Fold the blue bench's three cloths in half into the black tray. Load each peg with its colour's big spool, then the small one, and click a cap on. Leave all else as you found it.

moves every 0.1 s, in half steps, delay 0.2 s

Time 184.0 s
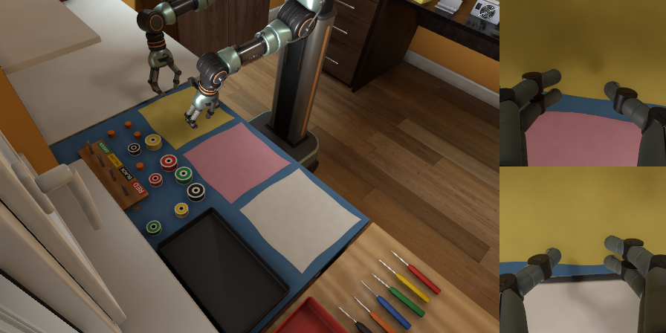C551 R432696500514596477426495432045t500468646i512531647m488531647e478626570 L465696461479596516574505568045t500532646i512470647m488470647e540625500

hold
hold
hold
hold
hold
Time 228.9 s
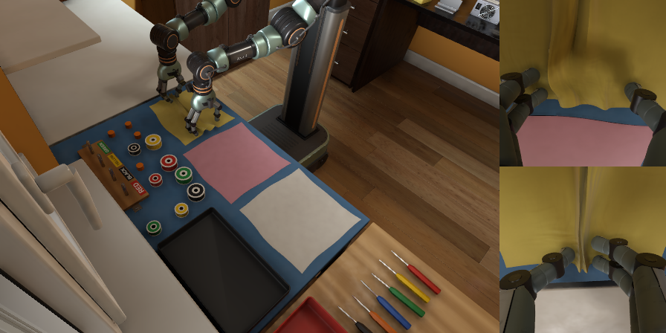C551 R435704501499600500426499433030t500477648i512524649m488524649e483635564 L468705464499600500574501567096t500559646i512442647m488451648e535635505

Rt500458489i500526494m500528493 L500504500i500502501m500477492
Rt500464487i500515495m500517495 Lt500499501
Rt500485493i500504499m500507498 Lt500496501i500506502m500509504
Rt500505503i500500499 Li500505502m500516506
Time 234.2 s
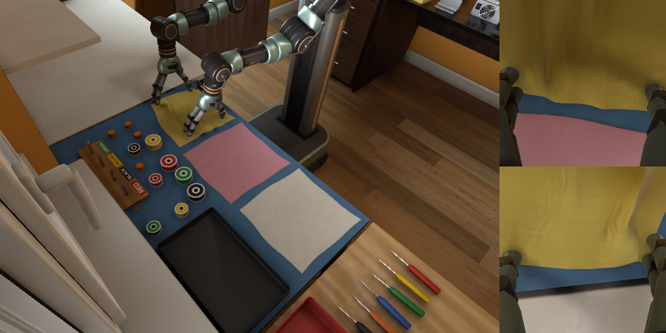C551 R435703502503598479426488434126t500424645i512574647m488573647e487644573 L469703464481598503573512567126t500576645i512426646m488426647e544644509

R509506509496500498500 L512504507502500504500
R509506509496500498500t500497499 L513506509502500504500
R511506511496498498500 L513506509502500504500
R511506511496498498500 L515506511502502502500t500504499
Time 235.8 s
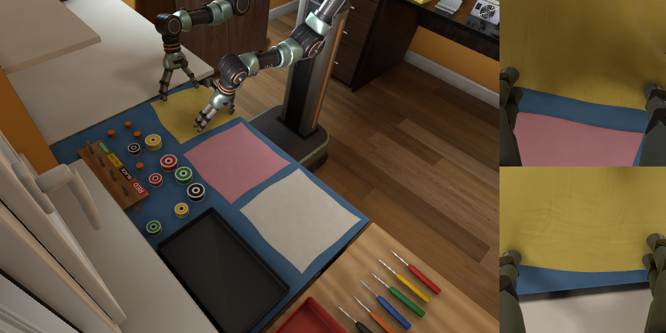C551 R441703507510595472426488434126t500424645i512574647m488573647e491650581 L477703470474596512573512567126t500576646i512426646m488426647e554651513

hold
R504502504500500500500t500508500i500492500m500492500 L506500502t500492500i500509500m500508500
R502498502t500512500i500488500m500488500 L504496502502500500500t500487501i500513501m500512500
R500490500502500498500t500512500i500489500m500488500 L502490500504500498500t500487500i500512500
R498482498502500496500t500512500i500490499m500489499 L498482498504502498500t500489500i500511500m500510499
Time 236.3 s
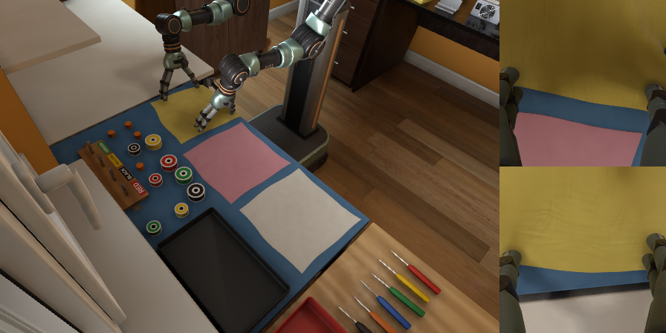C551 R441703507511595472426489434126t500425645i512572647m488572647e491650581 L477703470474596512573512567126t500576645i512428647m488428647e554651513

R498478498504500496500t500508500i500490500m500489500 L498478498506502498500t500492500i500511500m500511500
R498480500504500496500t500507500i500489500m500489500 L498478498506500498500t500494500i500511500m500511500
R500484500502500496500t500506500i500488500m500488500 L500484498506500498500t500494500i500511500m500512500
R500490500t500506500i500489500m500488500 L500490500504500498500t500494500i500511500m500511500
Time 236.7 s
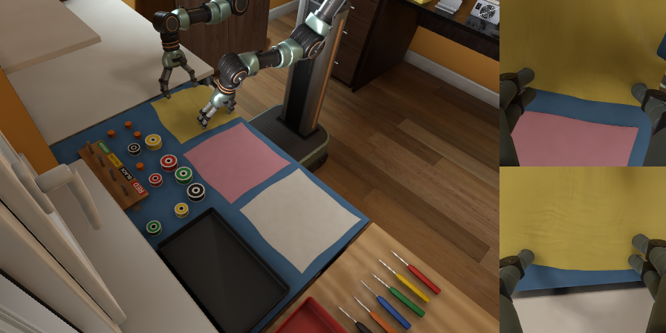C551 R441701507513596474426492433100t500440645i512557647m488556647e489649579 L477701470476596516574508567100t500560646i512444647m488443647e553650511

R500494500502500498500t500507500i500489500m500488500 Lt500492500i500511500m500511500
Rt500508500i500488500m500488500 Lt500491500i500512500m500512500
Rt500509500i500488500m500488500 Lt500491500i500512500m500512500
Rt500509500i500488500m500488500 Lt500491500i500512500m500512500
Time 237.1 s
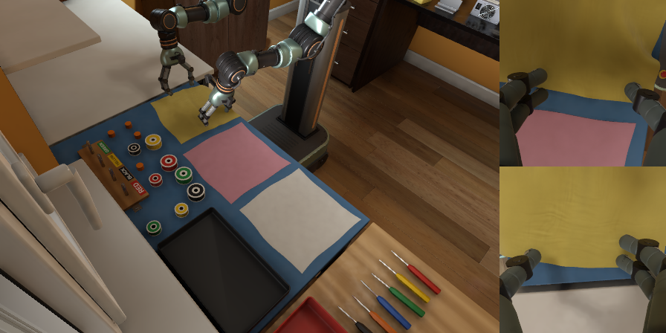C551 R441698507515596476426495433079t500447646i512544647m488542647e488648578 L477698469477595518574505567080t500553646i512457647m488456647e552649509

Rt500509500i500488500m500488500 Lt500491500i500512500m500512500
Rt500509500i500489500m500495500 Lt500491500i500506500m500511500
R498498500t500512500i500494500m500495500 L500498500t500488500i500506500m500506500 B499502498
R496498498500498500500t500512500i500496500m500497500 L498498500500498500500t500488500i500504500m500504500 B498504496
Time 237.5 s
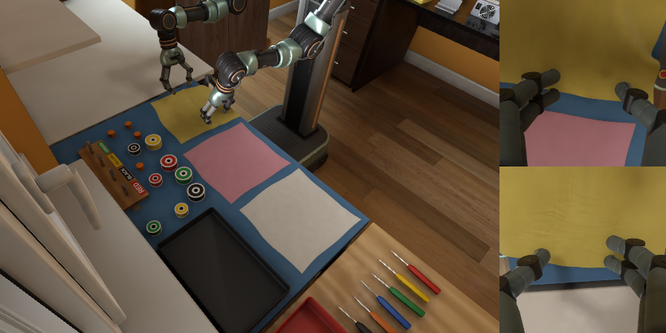C551 R441698507516596476426495433055t500457646i512531647m488529647e487648578 L477698469477595518574505567055t500542646i512470647m488469647e552649509

R494498498t500512500 L498498500t500488500 B497506495
R494498496500496502500t500503499i500495499m500496499 L496498500500498500500t500493498i500507498m500507498 B496508494
R490498495t500512496i500489497m500489497 L494498498500496500500t500497500i500501500m500501500 B494510492
R488496493500496500500t500503499i500498499m500498499 L494498498t500493498i500505499m500505499 B494511490
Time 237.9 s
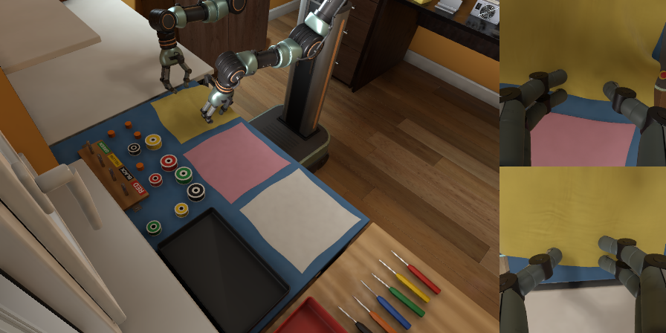C551 R440698507516596476426495433036t500471646i512524647m488524647e488647578 L477698469477595519574505567036t500529646i512476647m488476647e552649508

R486498493500496500500t500512497i500494498m500493498 L492498498500496502500t500499501i500498501m500498501 B493512489
R485498491498496500500t500498502i500506501m500505501 L490496497500496502500 B493513489
R485498491498496500500m500505502 L490496497500496500500 B493514488
R484498493500494500500 L490498499500494500500 B493514488
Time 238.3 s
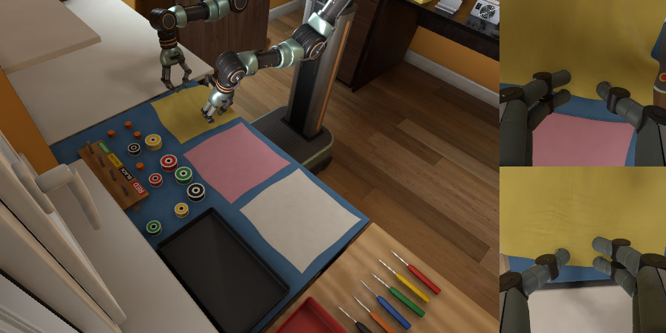C551 R441698507515596476426495433022t500478644i512518645m488518645e489645576 L477699469477595519574505567025t500522645i512480646m488480646e554648506

R484498493m500503501 L492500500500494500500i500499500m500499500 B493514488
R487496491500496500500 L492498498500496500500 B493513488
R486498493500496500500 L490496497500496500500 B493513488
R486498493500496502500 L492498500500496500500 B493512490
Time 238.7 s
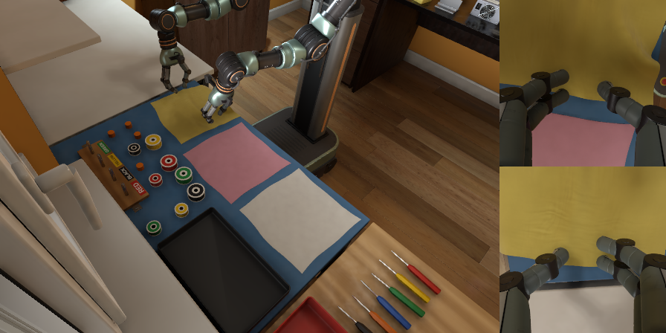C551 R440698507516596476426495433029t500476645i512523646m488523647e491641575 L477699469477595519574505567030t500524646i512478647m488478647e556647504

R488498495500496502500 L494498500 B494510491
R490498495 L496498500498498500500 B495509492
R492498498498498500500 L496498500498496500500 B497507494
L496498500 B498505496
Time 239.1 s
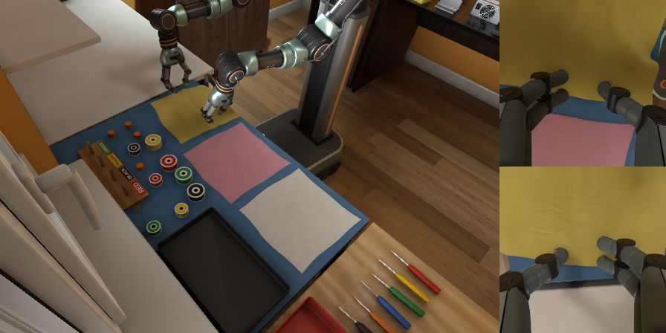C551 R441699507515596476426495433030t500476645i512523646m488523647e492638574 L477698470477595519574505567030t500524646i512477647m488477647e558645501

R498498500500498500500 L498498500 B498503497
hold
R500496502500500500500
hold
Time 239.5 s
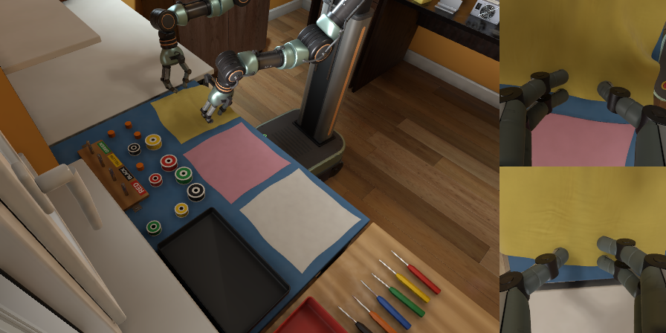C551 R440699507515596475426495433030t500476645i512523646m488523647e493636573 L476699470477596518574505567030t500524646i512477647m488477647e558645500

hold
hold
hold
hold
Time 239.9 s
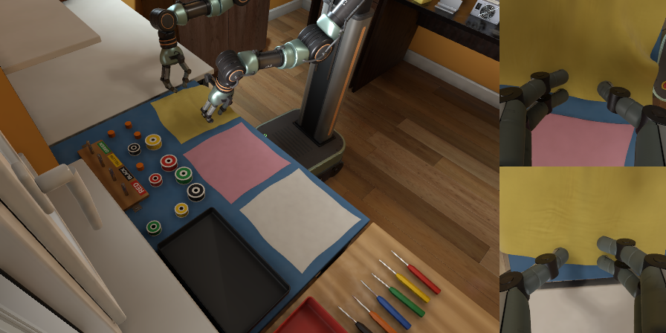C551 R440699508516596475426495433030t500476645i512523646m488523647e493636573 L476698470477596518574505567030t500524646i512477647m488477647e558645500

R504498502502502502500 L500498500498502498500
R504500502506502502500 L498500498496502496500
R506500500508502504500 L496498498494502494500
R504498500508504504500 L496500498492504494500
R506500502508504504500 L496500498492504494500
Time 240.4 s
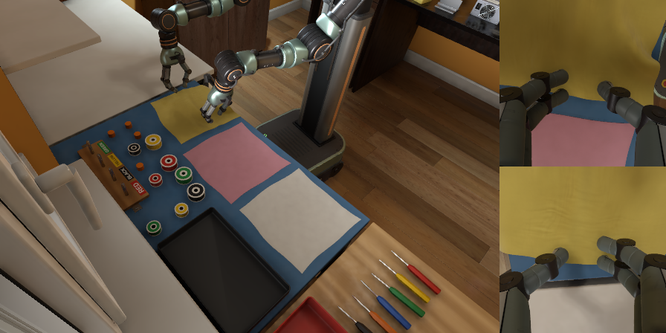C551 R440699508514596477425496434030t500476645i512523646m488523647e493636573 L476699470479596517575505566030t500524646i512477647m488477647e557644500

R506498502508504504500 L496500496494502494500
R506500502508504504500 L496498496494502494500
R504500502508504504500 L496500498494504494500
R506500502508504504500 L496500498492504494500
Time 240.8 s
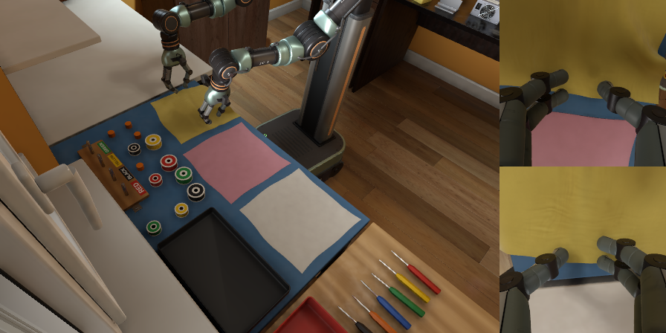C551 R441699508510598483423497436030t500476645i512523646m488523647e495636570 L475699468485598513577504564030t500524646i512477647m488477647e553641500

R506498500508504504500 L496500498492504494500
R506500502508504504500 L496498498494504494500
R504500502508502504500 L496500498494504494500
R504500502508502504500 L496500496492502494500
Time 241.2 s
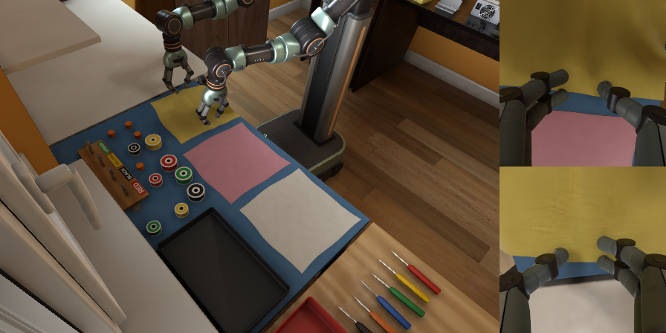C551 R442700508507599488421498438030t500476645i512523646m488523647e497636569 L474700468489599509579503562030t500524646i512477647m488477647e551639500

R504498500508504504500 L496500496492502494500
R506500502510504505500 L498500498494504494500
R506500502510504505500 L498498498494504494500
R506500502508504504500 L498500498494502494500
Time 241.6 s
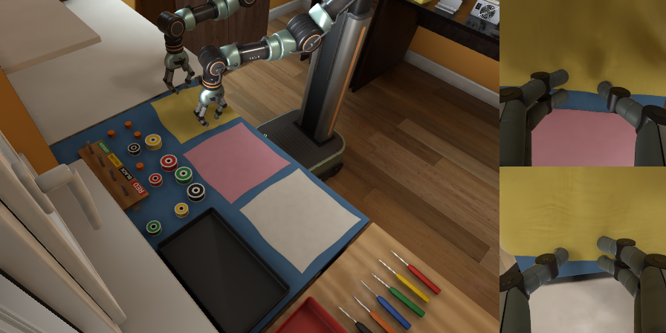C551 R442700508504600493420499440030t500476645i512523646m488523647e498635567 L473700467494600504580502560030t500524646i512477647m488477647e548636499

R504500502506502504500 L498498498494502494500
R504500502 L500498500
hold
hold
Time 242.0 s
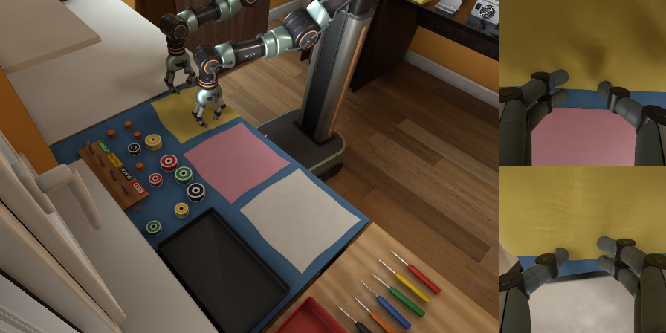C551 R443701509500600499419500442030t500476645i512523646m488523647e499634566 L472701466500600501581500558030t500524646i512477647m488477647e545632499

hold
R502500502
R500502502
R500508502
R500512502
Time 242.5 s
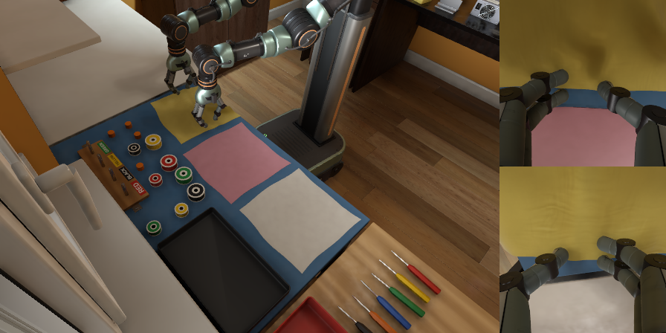C551 R443701509500600500419500442030t500476645i512523646m488523647e499634565 L472700466500600500581500558030t500524646i512477647m488477647e544632498

R500514504
R500512504
R502510502
R502504500
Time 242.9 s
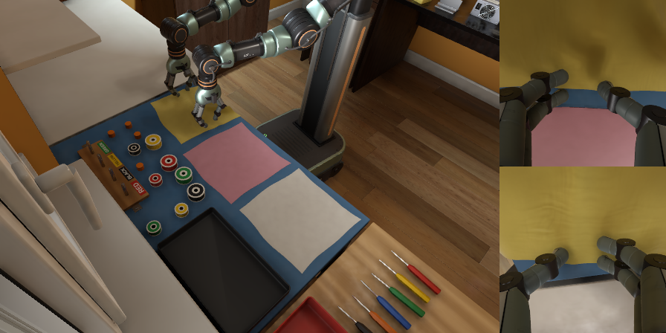C551 R442704509500600500419500442030t500476645i512523646m488523647e498633565 L472701466500600500581500558030t500524646i512477647m488477647e544632498

hold
L500498500
hold
hold
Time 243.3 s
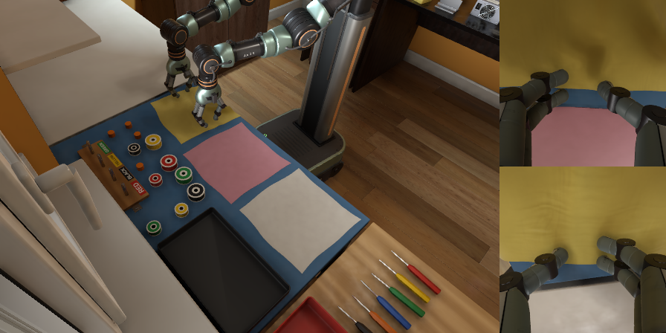C551 R442705509500600500419500442030t500476645i512523646m488522646e497633565 L472700466500600500581500558030t500524646i512477647m488477647e544632498

Rt500504500i500497500m500497500
Rt500505500i500491500m500496500
Ri500496500
Rt500500499i500496500m500495500
Ri500497500m500496500
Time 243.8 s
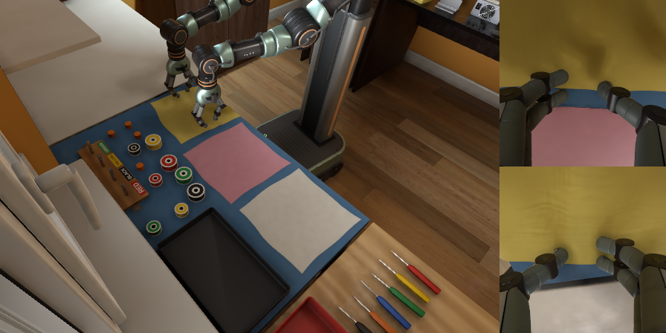C551 R442705509500600500419500442028t500476646i512520646m488522646e497633565 L472700466500600500581500558030t500524646i512477647m488477647e544632498

Rt500499500m500496501
Rt500505499i500498499m500497499
Rt500518494i500490496m500489496
Rt500529487i500481491m500480491
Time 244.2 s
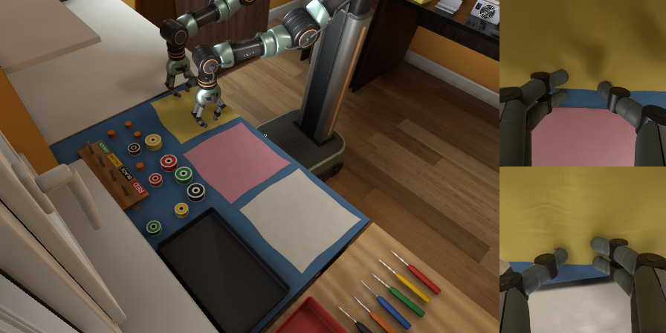C551 R442705509500600500419500442024t500475645i512516646m488517646e497633565 L472701466500600500581500558030t500524646i512477647m488477647e544632498

R504502502t500529486i500480491m500478490
Rt500519491i500484493m500483493
Rt500508498i500491498m500491498
Rt500486509i500514507m500512506
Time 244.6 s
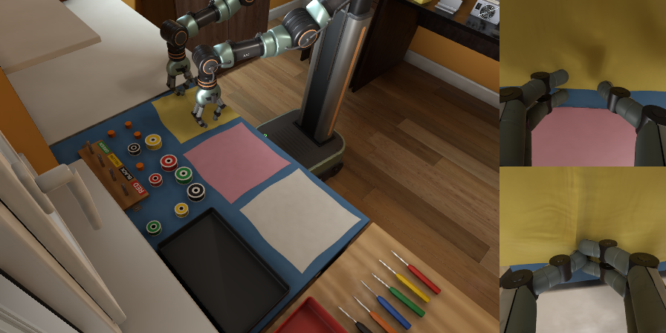C551 R442705509500600500419500442000t500498636i512501640m488502640e497633565 L472701465500600500581500558030t500524646i512477647m488477647e544632498

Rt500485509
hold
Rt500491504i500509503m500509503
Rt500494502i500506502m500507502
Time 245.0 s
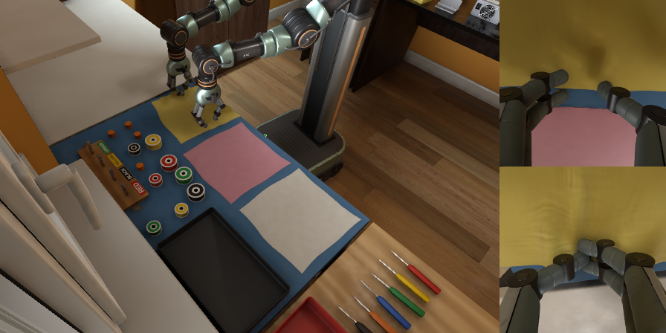C551 R442705509500600500419500442000t500494642i512506644m488506644e497633565 L472700466500600500581500558030t500524646i512477647m488477647e544632498

R502498502t500493502i500506502m500506502
Rm500506502
Rt500495502i500505501
Rt500496502
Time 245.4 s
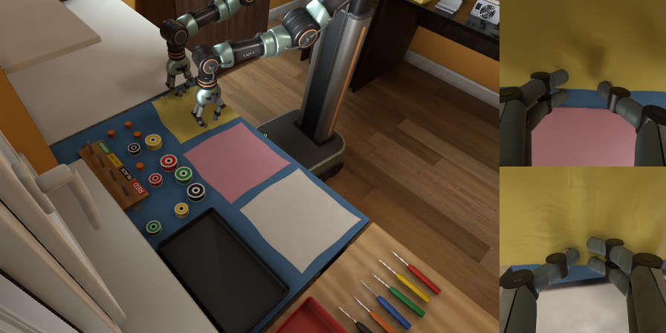C551 R442705509500600500419500442009t500487645i512513646m488513646e497633565 L472700466500600500581500558030t500524646i512477647m488477647e544632498

Ri500503501
Rt500490501i500508500m500510501
R504498502t500479500i500514500m500520500
R504492502500500498500t500471499i500521499m500527499
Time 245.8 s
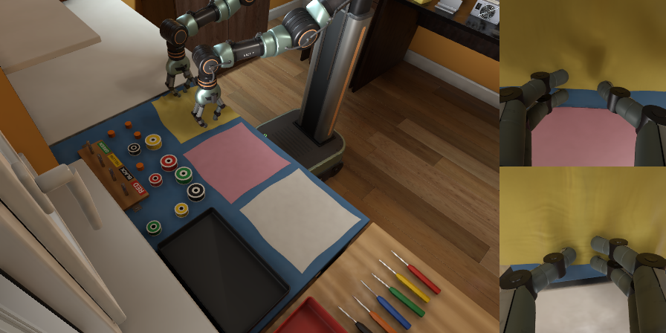C551 R442705509500600500419500442015t500484646i512517647m488515647e497633565 L472700466500600500581500558030t500524646i512477647m488477647e544632498

R502486502500500496500t500474498i500514499m500525498
R500482502500500496500t500486498i500506499m500510499
R502484502t500503500m500497500
R504488502500500498500t500510501m500492501
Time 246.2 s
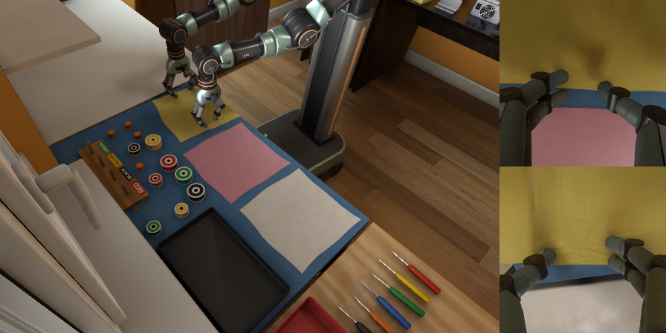C551 R442703509501600500419501442060t500459645i512534647m488539647e497632565 L472701465500600500581500558030t500524646i512477647m488477647e544632498

hold
Rm500496500
Rt500502500
hold
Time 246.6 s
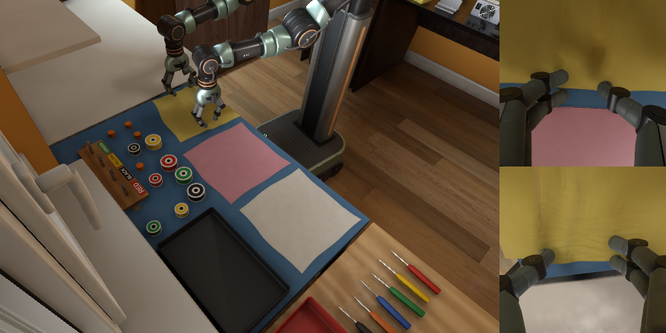C551 R442701509503600500419502442056t500463645i512535646m488536647e496632565 L472700466500600500581500558030t500524646i512477647m488477647e544632498

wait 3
R502498502
R502500502
R502504500
R504508500
R504512500
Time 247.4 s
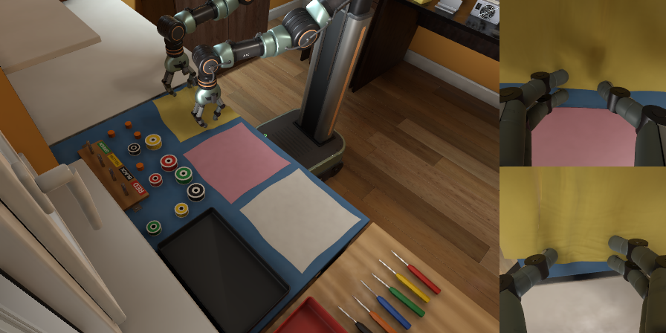C551 R442702509503600500419503442053t500464645i512535646m488534646e496632565 L472701466500600500581500558030t500524646i512477647m488477647e544632498

R506512500
R504512500
R504508500
R506508502
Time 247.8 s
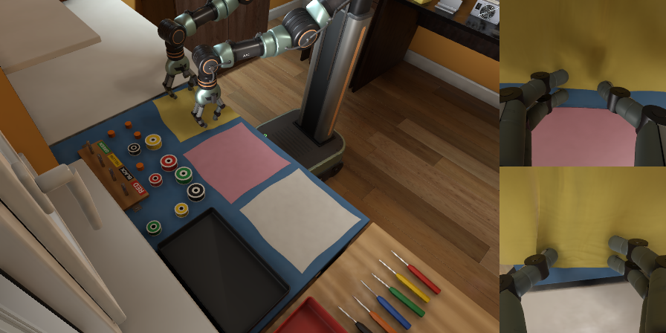C551 R442704509503600500419502442053t500464645i512535646m488534646e496631565 L472700466500600500581500558030t500524646i512477647m488477647e544632498

Rm500501501
hold
Ri500500501
Rm500502502
Rt500506500i500495501m500496501
Rt500512500i500488500m500489501
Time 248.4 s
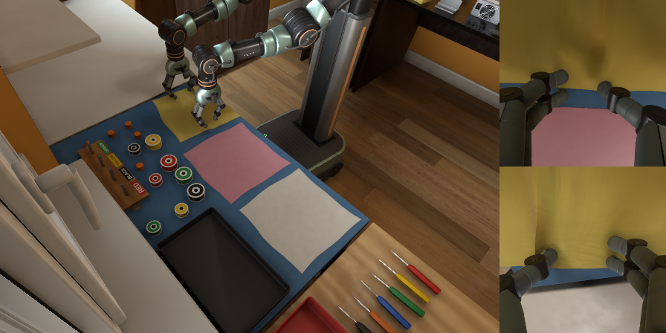C551 R442705508502600499418501442052t500464645i512534646m488533646e495631565 L472700466500600500581500558030t500524646i512477647m488477647e544632498

Rt500512500i500488500m500489501
Rt500503499i500497499m500498500
Rt500514496i500489497m500486497
Rt500525490i500481494m500476493
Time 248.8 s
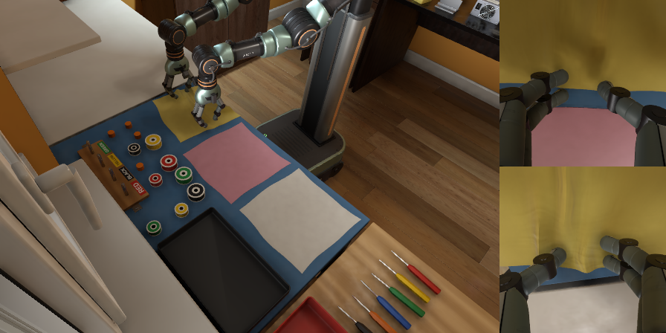C551 R441704508501600499418501442035t500475646i512524647m488529647e495631565 L472700466500600500581500558030t500524646i512477647m488477647e544632498

Rt500530486i500476491m500470490
Rt500522489i500481493m500475492
Rt500509497i500490497m500487497
Rt500504500i500494499m500493499
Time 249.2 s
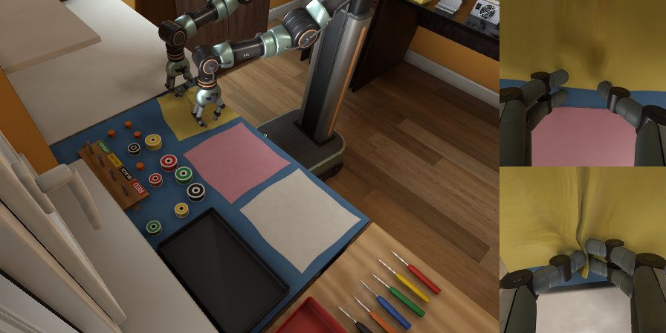C551 R442706508503600500419502442000t500495638i512510642m488511642e496631565 L472701465500600500581500558030t500524646i512477647m488477647e544632498

Rt500499503i500497501m500498501
Rt500497503i500499501m500499501
Rt500495503i500501501m500501501
Rt500495503i500502501m500501501
Rt500496503i500502502m500502502
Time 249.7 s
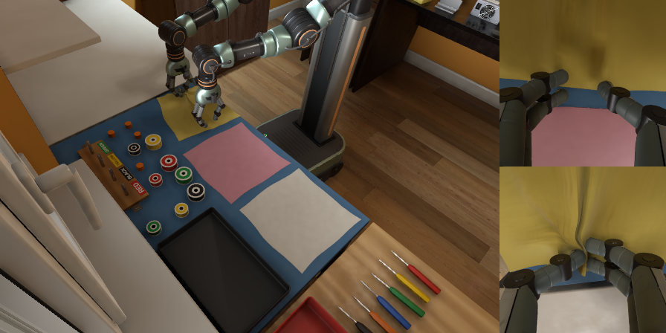C551 R442705508503600500419502442000t500494641i512510644m488511644e495631565 L472700466500600500581500558030t500524646i512477647m488477647e544632498

Rt500496502i500503502m500503502
hold
Rt500498501
hold
Rt500498501m500503502 Lt500505500i500495500m500494500
